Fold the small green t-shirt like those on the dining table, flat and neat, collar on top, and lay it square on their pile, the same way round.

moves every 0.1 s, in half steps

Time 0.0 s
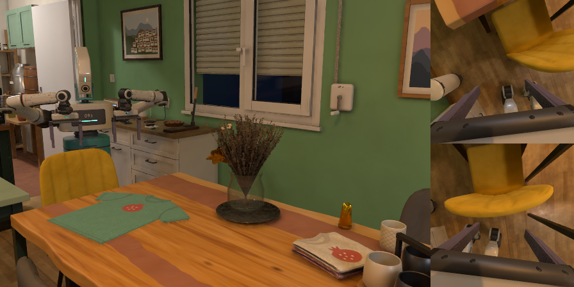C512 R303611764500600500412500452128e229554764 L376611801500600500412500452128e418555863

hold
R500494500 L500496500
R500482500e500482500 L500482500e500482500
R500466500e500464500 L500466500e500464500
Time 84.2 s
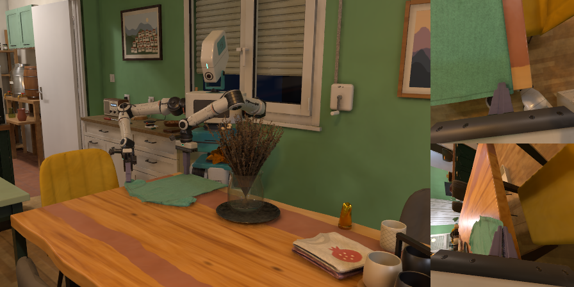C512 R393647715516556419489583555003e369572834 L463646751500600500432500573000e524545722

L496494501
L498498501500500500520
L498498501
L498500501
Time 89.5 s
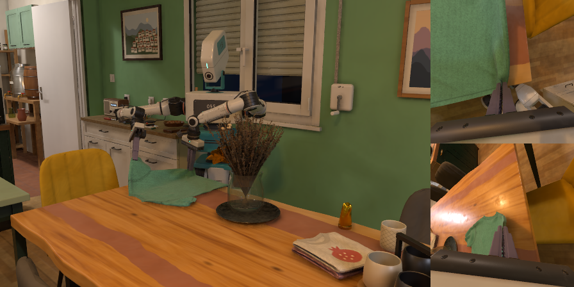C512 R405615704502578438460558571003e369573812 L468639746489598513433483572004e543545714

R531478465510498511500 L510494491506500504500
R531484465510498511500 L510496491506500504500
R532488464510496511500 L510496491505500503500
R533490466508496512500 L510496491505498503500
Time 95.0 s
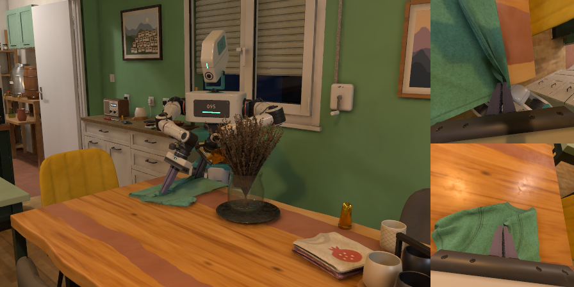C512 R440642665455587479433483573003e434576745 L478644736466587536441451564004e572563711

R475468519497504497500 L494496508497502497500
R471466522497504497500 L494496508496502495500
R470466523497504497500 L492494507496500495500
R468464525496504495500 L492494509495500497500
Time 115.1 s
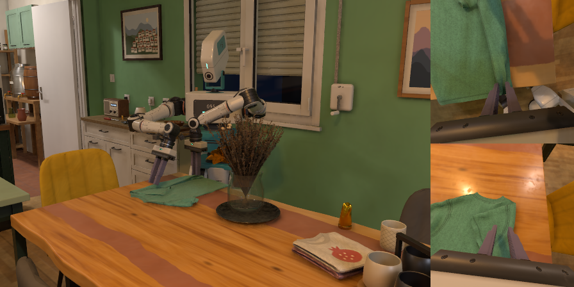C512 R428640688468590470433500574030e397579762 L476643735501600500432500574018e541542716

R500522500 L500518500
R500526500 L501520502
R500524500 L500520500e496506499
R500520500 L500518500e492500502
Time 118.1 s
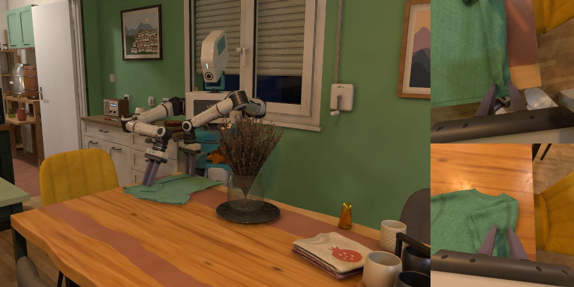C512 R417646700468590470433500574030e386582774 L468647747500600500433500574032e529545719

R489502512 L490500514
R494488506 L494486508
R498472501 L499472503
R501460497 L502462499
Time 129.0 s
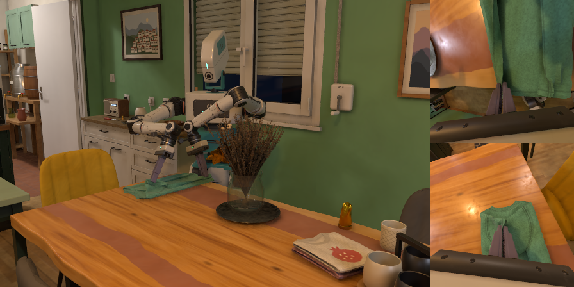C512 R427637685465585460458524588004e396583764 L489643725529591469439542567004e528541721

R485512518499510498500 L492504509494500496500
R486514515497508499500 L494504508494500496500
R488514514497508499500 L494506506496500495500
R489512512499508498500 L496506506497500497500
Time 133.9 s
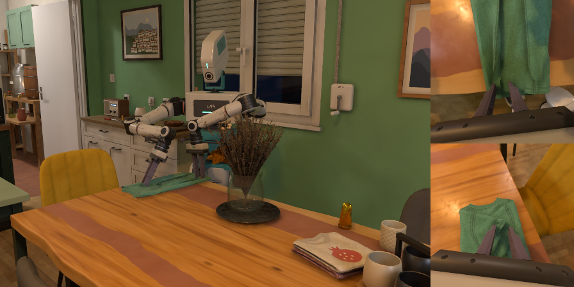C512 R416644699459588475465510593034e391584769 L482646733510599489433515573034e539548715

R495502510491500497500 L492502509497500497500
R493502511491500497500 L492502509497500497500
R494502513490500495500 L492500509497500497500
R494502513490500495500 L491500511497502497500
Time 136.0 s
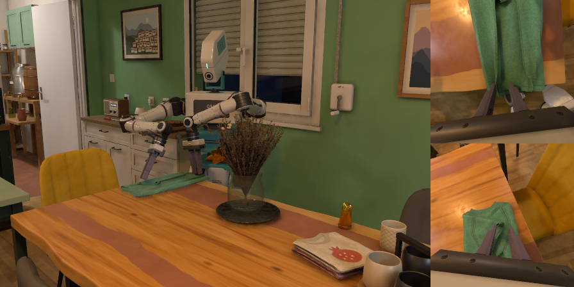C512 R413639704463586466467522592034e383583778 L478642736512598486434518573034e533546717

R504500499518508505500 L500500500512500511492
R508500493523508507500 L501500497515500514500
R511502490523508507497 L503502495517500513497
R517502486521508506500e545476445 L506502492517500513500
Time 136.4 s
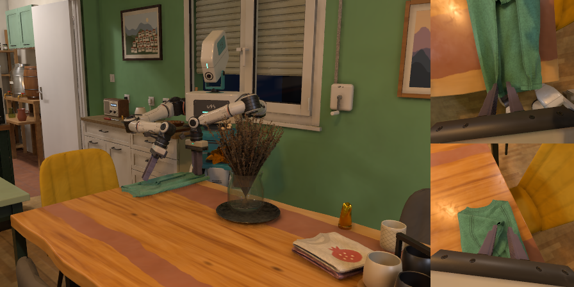C512 R415639703457589483472505596029e391582768 L479642736503600497433504574023e543549714

R518500484521508506500e549466444 L506500492515498514496
R521498480521508506500e555464444 L507500489514498512500
R522500478521508506497e561470448 L508500487514500512500
R524498475519508506500e570474450 L508502487513500513500
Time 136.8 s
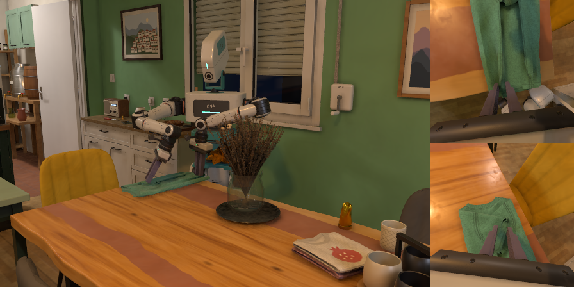C512 R419639699452588500478488597026e404575756 L480642733493599509433489573019e555553711

R525498475516506505500e572478455 L508502487512500511495
R524498475516506503500e570478464 L508500487511500509500
R522500476514506504500e575482467 L508500487509500510500
R520498479512504504500 L508500487509500510500
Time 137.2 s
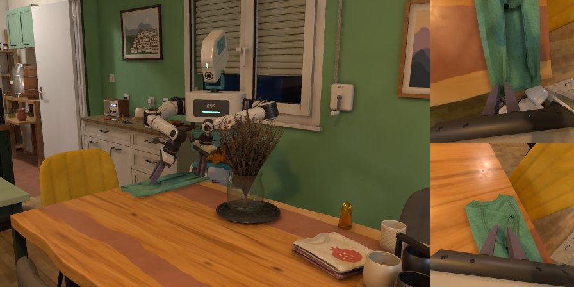C512 R425639693449585516485473595026e421570747 L482642730484597518435476572014e565557710

R517498482509504503497 L507500489508500506500
R510500491 L504500494503500503500
hold
R497500499500500500500 L500500500500500500500
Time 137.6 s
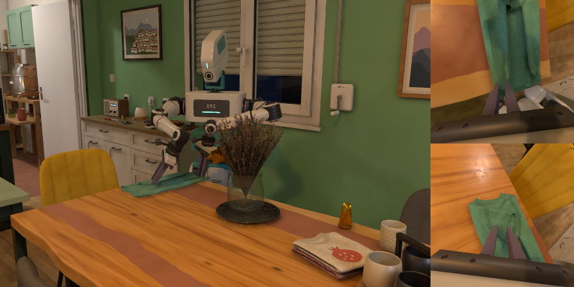C512 R427638691449584519486470594023e430570745 L483642729481596520435472571014e568558711

hold
hold
hold
hold
R500504500 L499502498
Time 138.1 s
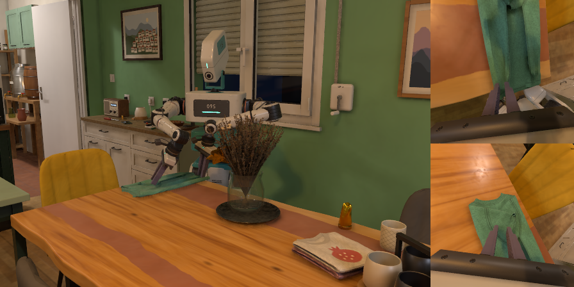C512 R427638691449584519486470594023e430570745 L483642729481596520435472571014e568558711

R500508500 L501504497
R500510500 L503506497499500498500
R500510500 L504506494
R500510500 L503508497497500499500
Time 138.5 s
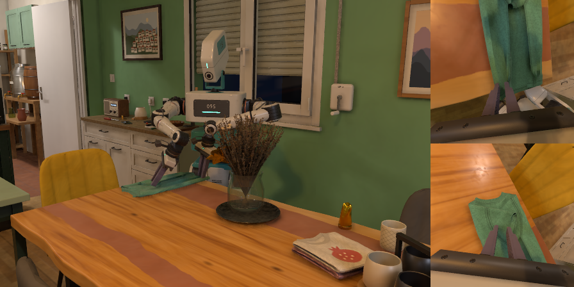C512 R427640691449584519486470594023e431571745 L484643728482596520435473571014e568559711

R500512500 L501508497
R500512500501500502500 L500508500
R500512500 L502510499
R502512499500498500500 L502510499
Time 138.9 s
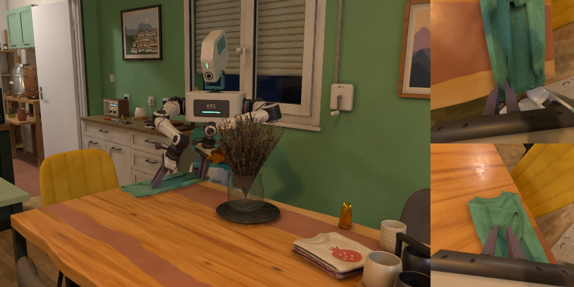C512 R427643691448583520487469594023e432573745 L484645728483597519435474572014e568560711

R502512499 L500510500
R500510500 L500510500
R500508500500500500506 L500510500500500500506
R500508500
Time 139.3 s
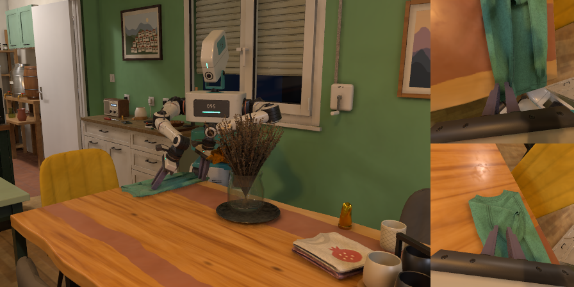C512 R427645691448583519486470594023e432574745 L484647728482597519435474572014e568561710

hold
hold
hold
hold
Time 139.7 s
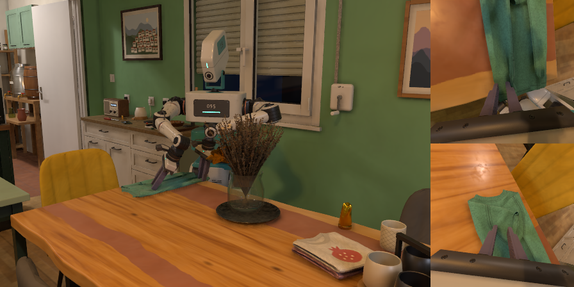C512 R427644691447583519486470594028e432574745 L484647728482597519435474572020e568561710

R500508500499500498508 L500504500499500498506
R499508503495500497500 L498504501496500495500
R497510505491500497507 L498504501491500492507
R498510507491500497500 L497504503491500490500
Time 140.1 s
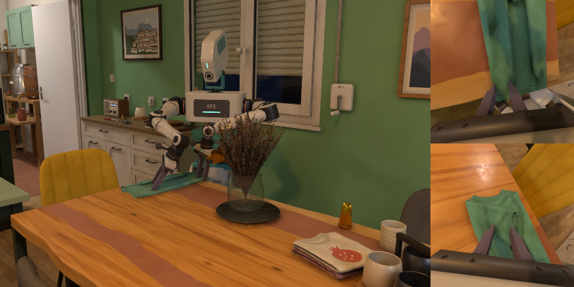C512 R427644691448584514486475596042e427573746 L483647728486598515434480573032e565559710

R499510509491500499507 L496504506493500492506
R499508511493500498500 L496504506494500494500
R499508509495500497507 L497504505494500496506
R499508511497502497500 L496504506496500495500
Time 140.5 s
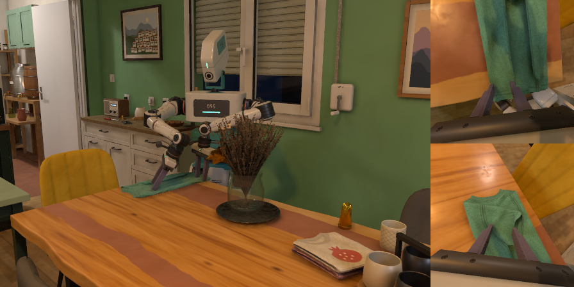C512 R427644693449586508485482597055e420572748 L482647729491599510433486573044e560557710

R499508509497502497507 L496504506496500495506
R497508509497500499500 L494502508
R497508509497500499507 L496504506499500498506e488490502
R497508511497500499500 L496504506497500497500e486488502
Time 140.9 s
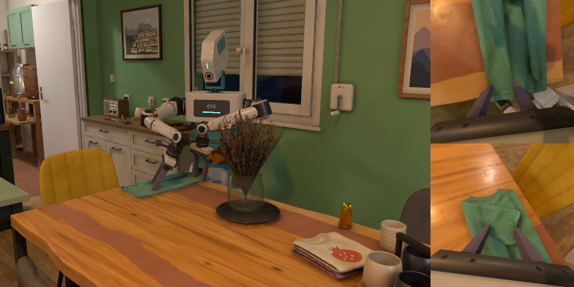C512 R427645695450586505486486598068e416572749 L481647730493599508433490574056e556555711

R497508509499500498506 L496504506497500497506
R497506509500500500500 L496502508
R499508509500500500507 L496502506499500498506
R497506511 L496502506
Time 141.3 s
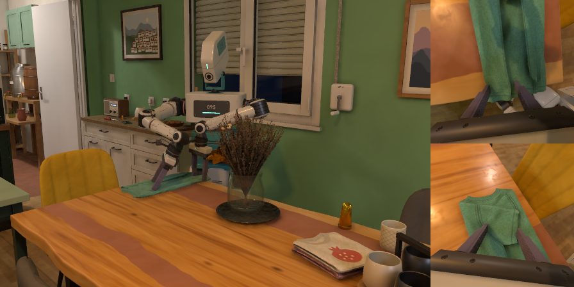C512 R427645696450587503485488598081e413573751 L480647732495600506433492574068e553554711

R497506509500500500506 L496504506499500498505
R497506509500502500500 L496502506
R497508509501502497507 L496502506500500500506
R497506511502500499500 L496502506500500500500
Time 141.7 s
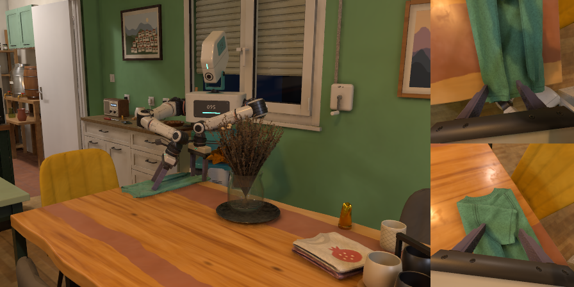C512 R426645698451587501485490598094e411573752 L479647733496600505433493574079e551554711

R497506509500500500506 L496502506499500498506
R497506509 L496502506
R497506509 L496502506
R497506511502500499500 L496502506500500500500
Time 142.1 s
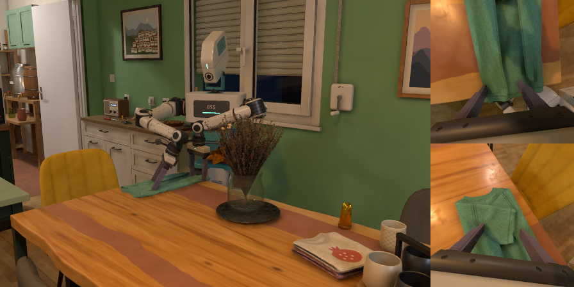C512 R426645699451587500485492599100e409573753 L479647734497600504433495574085e549554712

R497506511 L494502506
hold
hold
hold
R499496503 L498496501
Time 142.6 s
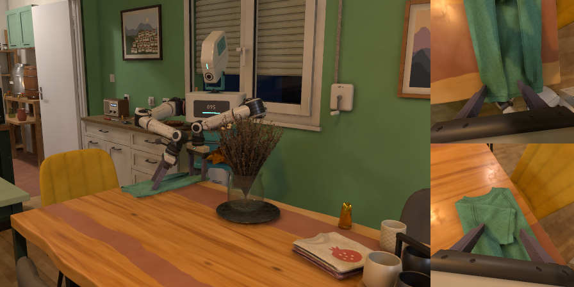C512 R426645700451587500485492599100e408573753 L478647734497600504433495574085e548554712

R501488502 L500490500
R500484500 L500484500
R500482500 L500482500
R500482500e498482501 L500484500
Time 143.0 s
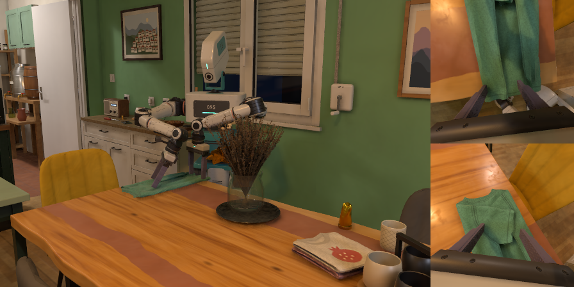C512 R426642700451587501485491598100e408571753 L478644734497600504433495574085e549552712

R500484500e501476497 L500484500500498500500
R500486500499502498500 L500484500500494500500
R500488500498504494494 L502488499502488499495
R502488499499506490500 L503488497504480499500
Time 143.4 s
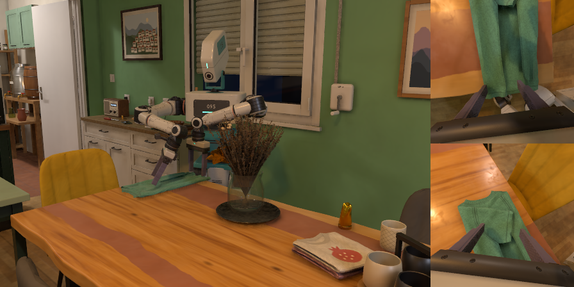C512 R426638700453588501486492599100e407567753 L478640734496600504429494571085e549550712

R504488499498508488490 L504488494506472498491
R504490499498510488500 L507490489506470500500
R502490499498510486495 L510490486506468500497
R504492499497508484500 L514490485506466500500
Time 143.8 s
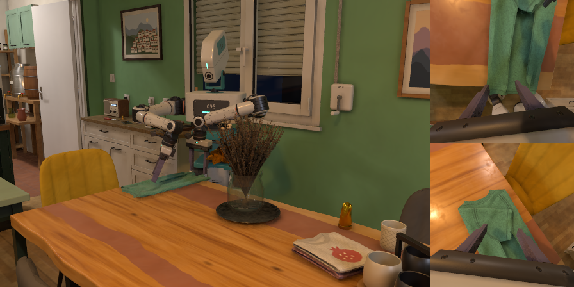C512 R427636700462592503493494600085e404567755 L480638732495600508415492552073e553550712

R504492499497508484495 L515492482506466498495
R504492499498510486500 L517492480506466498500
R504492499498510486495 L517492475506466500496
R506494498497510484500 L519492475506464500500
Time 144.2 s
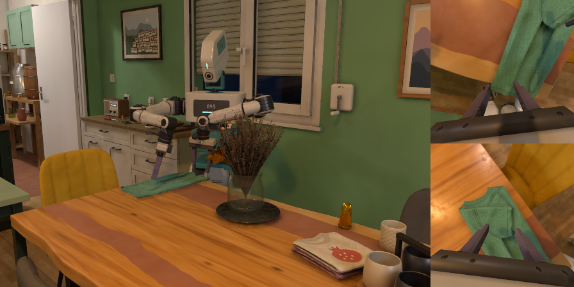C512 R428634700473596503499497600075e400567757 L483636728493599511404490528064e560550711

R506494498497510484495 L519492475506464498496
R506494498499510484500 L517492474506464498500
R504494499499512484495 L515492474506464500496
R506494498497510484500 L511492475506462500500e524494503
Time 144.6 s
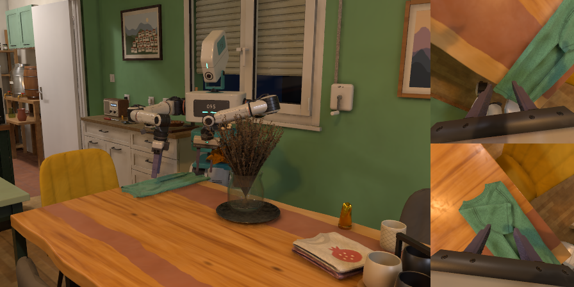C512 R429633699486599503507498600065e397567760 L487634722490599514400490499056e567549712

R506494498497510484496 L507492477506462500497e518494503
R508494498498510486500 L505492475508464499500e513496502
R507494496498508486495 L503494472508464498497
R507494496498508486500 L501494470506464498500
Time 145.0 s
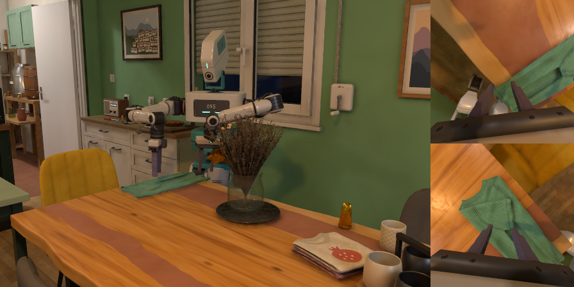C512 R431631699497600502514499599056e394568762 L489632716486598516405492470050e570548712

R508494498498510486496 L496492470506464500496
R510494497498510486500 L494492468506464500500
R507494496498508486496 L493494466506466500500
R507496496498508486500 L491494467506466498500
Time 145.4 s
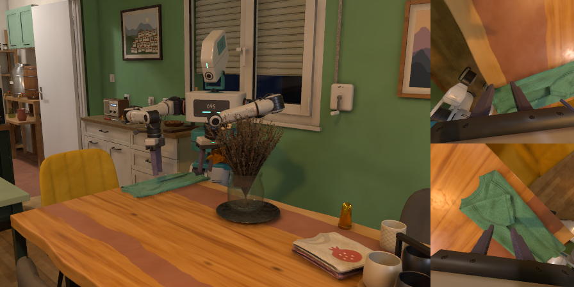C512 R432630698508600500521499598048e392569764 L488631709482597517417494445046e572549712

R509496495498508486496 L489494466506466498495
R510496497498508488500 L487494466504468501500
R508496498498508488496 L487496468504470501497
R508496498498506488500 L487496468504472501500
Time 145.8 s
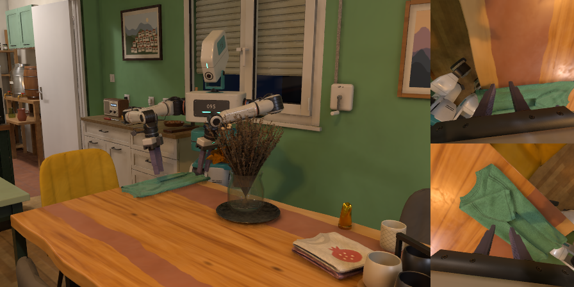C512 R434629697518598497527498596040e390571766 L485629702479596516434498425038e570549712

R507496496498506488497 L487496468504472499500
R507496496497508490500 L486496469504472499500
R507498496497508490497 L486496471504474501496
R508498498499506490500 L489496472504478501500
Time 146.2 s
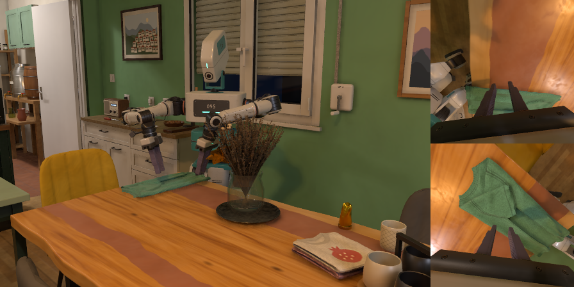C512 R436628696525597494532497595034e389572768 L482629695476596515451501413034e567550712

R506498498499504492500 L489496472504480499500e485496501
R505498496498504492500 L488498477502480499500e485494501
R505498496498504494500 L489498480502482499500e490496501
R504498499501502496500 L494498487
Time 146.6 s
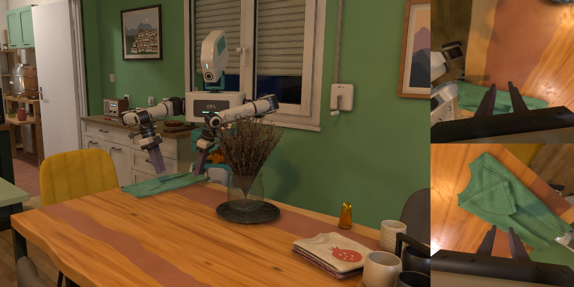C512 R437628696531595492535496594034e388573769 L480628689474596514465504407034e564549711

R502500499501500497497 L498498494500498500497
R500502500500500500500 L500500500501500502497
R500500500500500500497
L500500500500500500500
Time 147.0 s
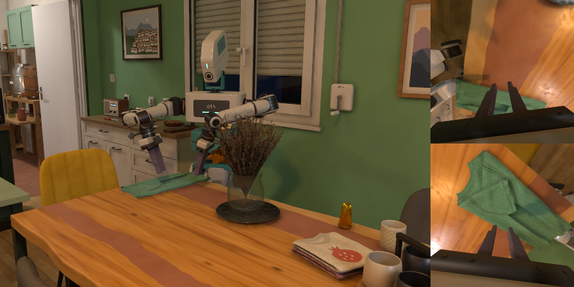C512 R437628695532595493535495594031e388574769 L480628689473595514465504406031e564549711

hold
hold
hold
B503500500
B511500500
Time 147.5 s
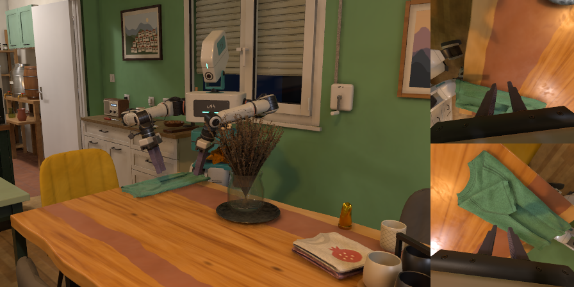C512 R437627695532595493535495594031e388574769 L479628689474596514465504406031e564549711

R500502500 B517500500
B514500500
B507500496
B504500486
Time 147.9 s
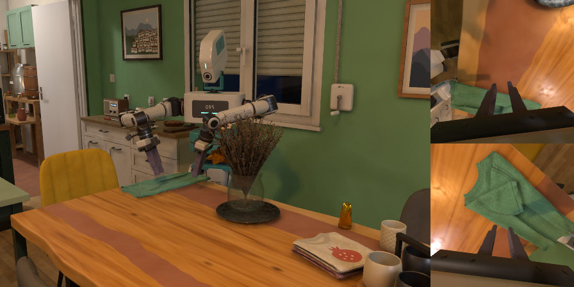C512 R435628690532595493535495593031e386574764 L477628683474596514465504406031e562549705

B507500471
R496502499 L497502499 B512499456
B516499445
L496500501 B518499437
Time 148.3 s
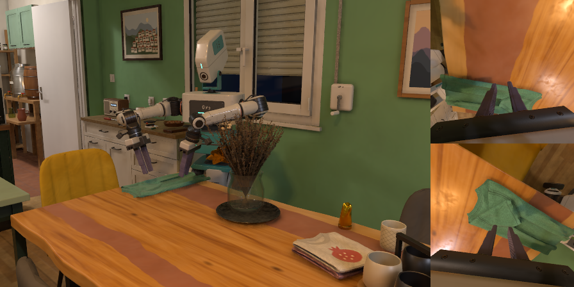C512 R419628695531595489547495588031e379574775 L460628683476596517454504412031e546549695

B519499432
B520499430
B520499433
B518499440
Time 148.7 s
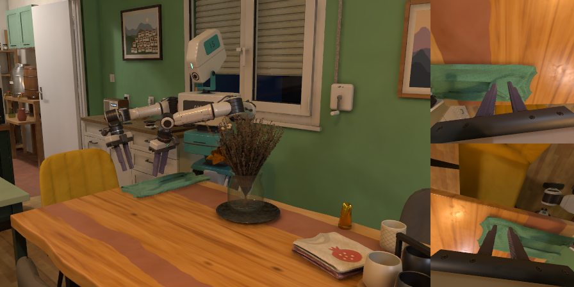C512 R393628708528594482565495576031e371574794 L430628687480596522436504423031e517549680

R501500502501500502500 B514499449
B510499461
R502498499 B507500476
L504500499 B503500491
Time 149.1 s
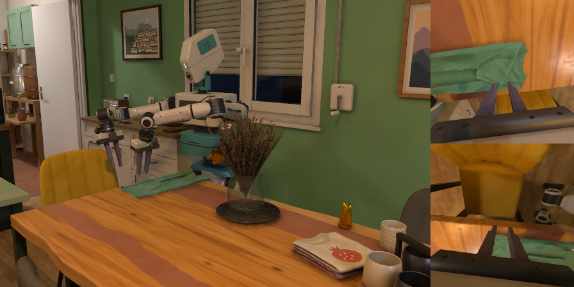C512 R379628718525595479574496568031e368574806 L414628693483596524427504432031e499549675

R503500497
hold
hold
L499500498
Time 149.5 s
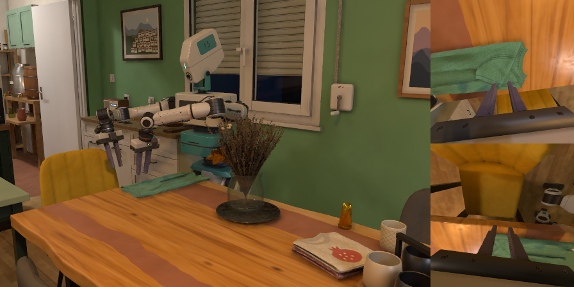C512 R379628718525595479574496568031e368574806 L414628693483596524427504432031e500549675

hold
hold
hold
R506504492 L501504491
R511508482 L501508485
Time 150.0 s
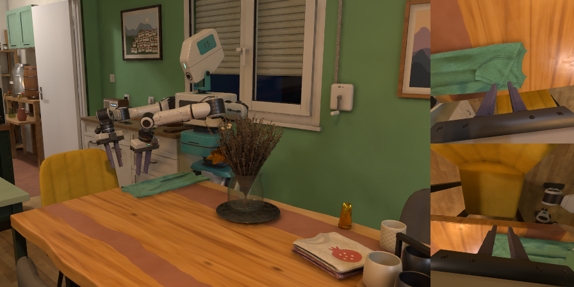C512 R380628717525595479574496568031e369574806 L414628691483596524427504432031e500549675

R515512476 L501512479
R517514474502500499500 L503514476
R517516469 L503514472501502497500
R520516466 L505516469
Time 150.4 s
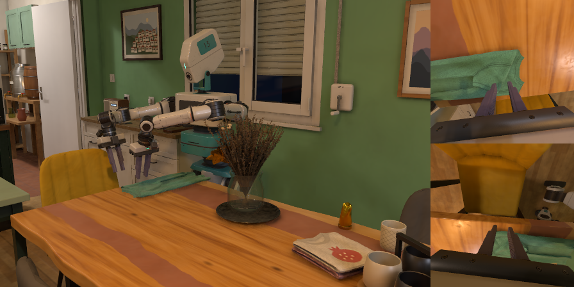C512 R384631710525595481574495568031e371575799 L415631686484596525426505433031e500552674

R522516465500502500500 L503516470
R522516465503502501500 L504516467
R522516463 L504516467500500500500
R522516463 L504518467
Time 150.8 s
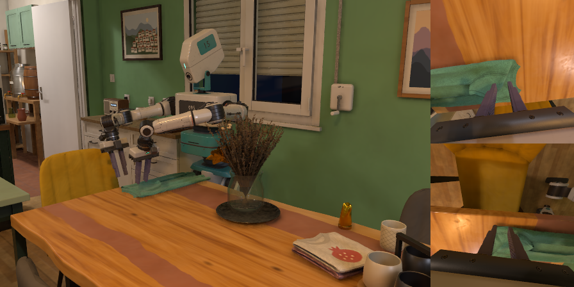C512 R389635702524595482574494567031e375576791 L416635678484595525426506433031e499556674

R522516465500500500500 L502518468501502497500
R520516466 L501516470
R519514468502502499500 L503514472
R518514471 L502512474
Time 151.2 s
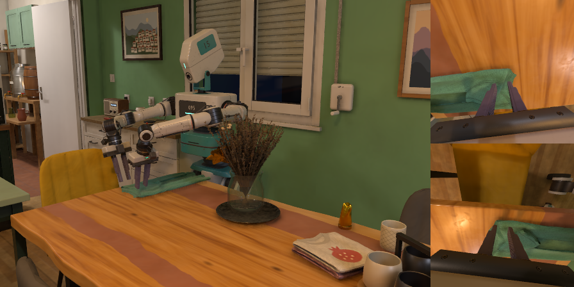C512 R394639695525595483575493566031e380577783 L416638672485595526426507433031e497559675

R515512474 L501512479
R511510482 L503510482
R507504489 L503506489
L501502496500500500500
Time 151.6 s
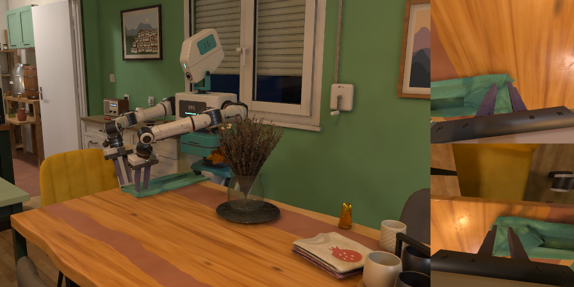C512 R396640692525595483575493566031e383577779 L417640669485595526426507434031e497561675

hold
hold
R500504500 L500504500
R500510500 L500508500
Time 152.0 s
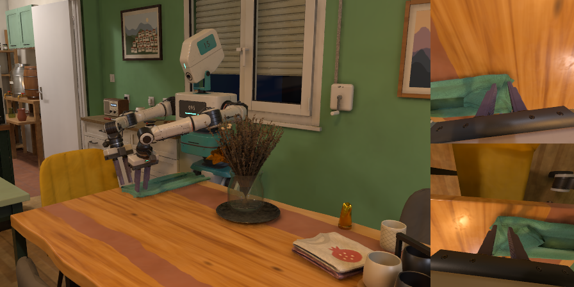C512 R396641692525595482575493566031e383577779 L417641669485595526426507434031e496561675

R500514500 L500514500
R500514500 L500516500
R500516500 L501516502
R501516502 L500516500
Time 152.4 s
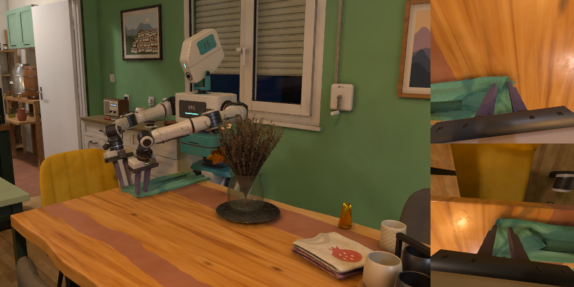C512 R396644692525595483575493566031e383579779 L417644669485595526426507434031e496563675

R501516502 L500516500
R500516500 L500514500
R499514498 L500512500
R500510500 L500510500
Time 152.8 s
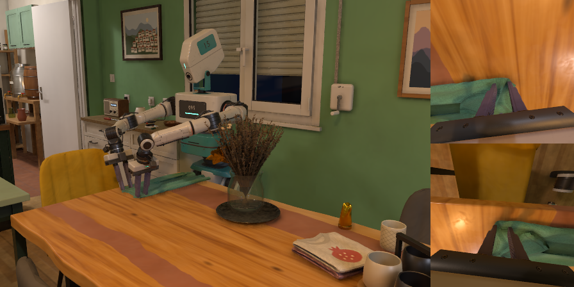C512 R396647692525595482575493566031e384580779 L417647669485595526426507434031e496565675

L500508500
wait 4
R500508500
R501510502503500501497 L501506502501500497497
hold
